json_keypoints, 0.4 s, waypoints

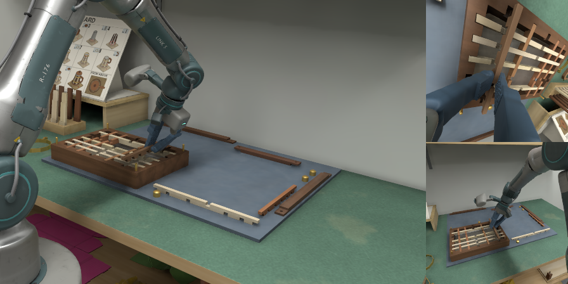R 559 88 80, 4 44 -90, -1 90 44, 8. Base. Camera -371 -696 506, 80 51 -32, 55 -83 6
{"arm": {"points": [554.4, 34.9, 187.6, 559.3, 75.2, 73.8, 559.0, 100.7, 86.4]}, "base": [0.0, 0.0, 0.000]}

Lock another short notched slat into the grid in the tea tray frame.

{"arm": {"points": [554.4, 39.2, 185.7, 559.3, 78.8, 72.0, 559.0, 97.1, 80.2]}, "base": [0.0, 0.6, 0.000]}
